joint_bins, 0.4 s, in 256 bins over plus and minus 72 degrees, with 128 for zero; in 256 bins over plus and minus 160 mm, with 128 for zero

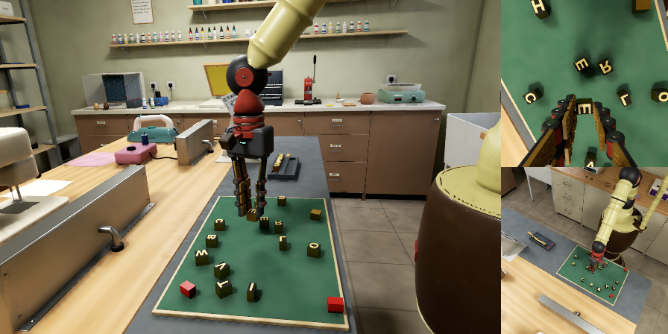R joints -20 13 34 93 1 40 111, 540 196 92, -1 1 -100, -100 3 1, 23. Torso joints 255. Base. Camera 245 772 400, 43 -84 -32, -89 -45 -4

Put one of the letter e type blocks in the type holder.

149 130 126 125 128 133 102 34 128 128 128 128
